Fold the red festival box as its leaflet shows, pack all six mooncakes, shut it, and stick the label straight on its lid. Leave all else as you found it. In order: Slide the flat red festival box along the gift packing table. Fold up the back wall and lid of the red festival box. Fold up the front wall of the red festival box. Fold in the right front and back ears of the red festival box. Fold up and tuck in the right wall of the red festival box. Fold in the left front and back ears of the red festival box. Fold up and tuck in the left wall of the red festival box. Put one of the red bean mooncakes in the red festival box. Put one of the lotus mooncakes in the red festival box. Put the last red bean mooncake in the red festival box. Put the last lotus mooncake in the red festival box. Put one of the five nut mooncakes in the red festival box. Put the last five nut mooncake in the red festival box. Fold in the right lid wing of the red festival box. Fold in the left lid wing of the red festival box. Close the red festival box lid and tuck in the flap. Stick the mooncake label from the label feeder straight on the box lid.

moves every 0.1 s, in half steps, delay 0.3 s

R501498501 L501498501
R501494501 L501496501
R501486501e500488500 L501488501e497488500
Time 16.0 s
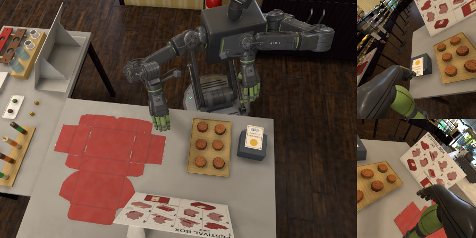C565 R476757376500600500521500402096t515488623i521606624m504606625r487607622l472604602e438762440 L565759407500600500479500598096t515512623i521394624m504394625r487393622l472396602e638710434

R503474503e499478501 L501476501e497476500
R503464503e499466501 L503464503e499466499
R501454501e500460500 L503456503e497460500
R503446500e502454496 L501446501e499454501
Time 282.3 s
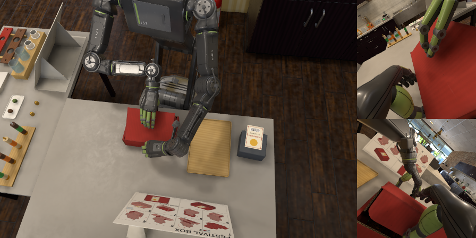C565 R461778383494594466483465408088t515496625i521600626m504599626r487598622l472598606e395746444 L464797354495597522599507491061t514491624i521415626m504415625r488415622l472413609e524741402

R498498501
Li501500500
hold
hold
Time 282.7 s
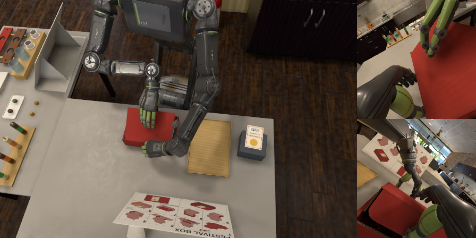C565 R461778383493593465484464408088t515496625i521600626m504599626r487598622l472598606e394747444 L463797354495598522599507491061t515491625i521415625m504415625r488415622l472413609e524741402

hold
Lt503500499
hold
hold
hold
hold
Lt503500501
hold
hold
hold
Lt503499500
hold
hold
hold
hold
Li500500501
hold
hold
hold
Lt504500500i500500499
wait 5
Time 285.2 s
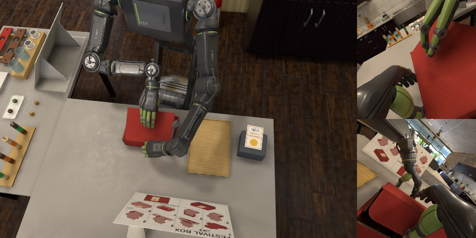C565 R461778383493593465483464408088t515497625i521600626m504599626r487598622l472598606e394747444 L463797354495598522599507490060t515491624i521415625m504415625r488415622l472413609e524741402

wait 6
Lt503500501
hold
hold
hold
hold
Li500501501
Lt503500500
L499498505500500500500t503500499
hold
hold
Li501500499
hold
Lt504499500
hold
Li501499500
hold
hold
Lt504499501
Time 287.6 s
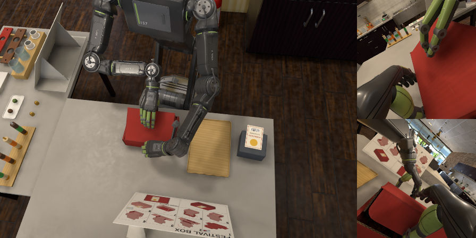C565 R461778383493593465484464408088t515497625i521600626m504599626r487598622l472598606e394747444 L463797354495598522599507490061t515491624i521416625m504415625r488415622l472413609e524741402

hold
hold
hold
R498498501497500499500
Li500500501
Lt503499500
hold
hold
hold
Li500500499
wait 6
Lt503499499
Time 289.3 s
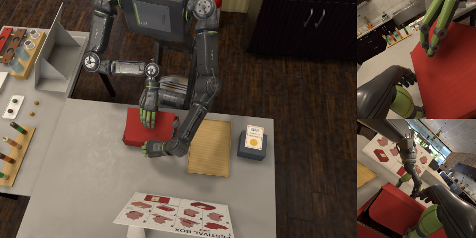C565 R461778383494593464483464408088t515497625i521600626m504599626r487598622l472598606e394747445 L463797354496598522599507490060t515491624i521416625m504415625r488415622l472413609e524741402

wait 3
Lt504500501
R498500501 Li501500501
R497508499504500500500
R495518496511498498500
R495520496517498497500
R496518498525500495500t500505501e501492495
R498514501529500494500e504488491 Lt503499500
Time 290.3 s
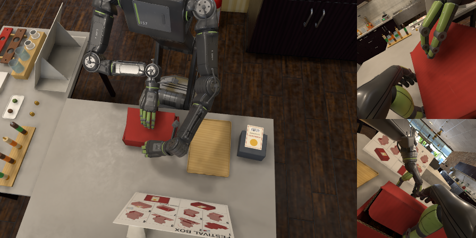C565 R461780383494594467484467407088t515497625i521600626m504599626r487598622l472598606e394747445 L463797354495598522599507490061t515491624i521416626m504415625r488415622l472413609e524741402

R499510505529500494500t500505501i500499500r500499500e504490491 Li500499499
R498508508519500496500
hold
R498504504504500500500t500506501i500497501l500499500
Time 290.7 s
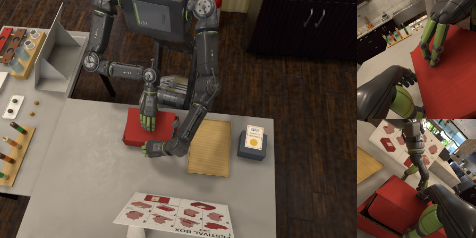C565 R461784383497599485483485403088t515497625i521600626m504601625r487598622l472598606e395746444 L463797354495598522599507490061t515491624i521416626m504415625r488415622l472413609e524741402

Rt500507500m500496500
Rt500508501i500495502
R498504504504500500500t500509501
R499504505515500498500t500511501i500494501m500495501
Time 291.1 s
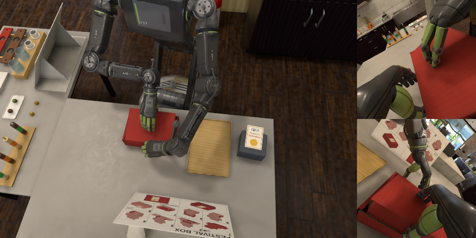C565 R461784384498599490483490402088t515498626i521601626m504602625r487597622l472597606e395745443 L463797354496598522599507490061t515491624i521415625m504415625r488415622l472413609e524741402

R499506505527500495500t500512501
R500510504531500493500t500512501i500494502m500494501
R500516504529500494500t500513501i500494501m500493501 L499498503i500500501
R500516507523500496500t500515501i500494501
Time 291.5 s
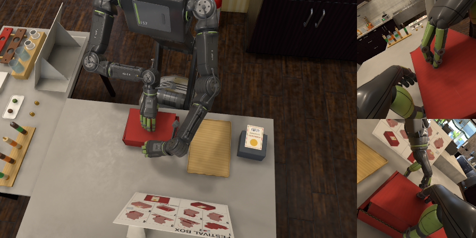C565 R461784384499600496483496402086t515500626i521600626m504603625r487597622l472597606e395745443 L463797354496598522599507490061t515491624i521415625m504415625r488415622l472413609e524741402

R499512505t500515501i500493502m501491502r500499500l500500501 Lt502499500
Rt500508499i500495500m500494500r500501500l500501500 Lt499500500i500501500
Rt500483498i500504498m500499500l500501500 Lt498500500
Ri501506497
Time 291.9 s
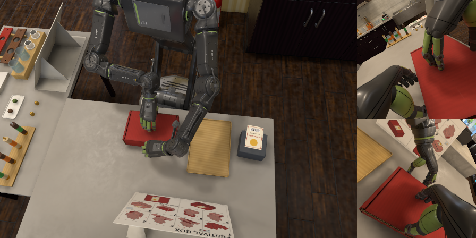C565 R461785385502599511483511402069t515512627i521593627m504599625r487597622l472597606e397744441 L463797354496597522599507490060t518491624i521415626m504415625r488415622l472413609e524741402

Ri501506498
Rm500502500
R498498501i500501500 Lt499500500
R499500503m500502501
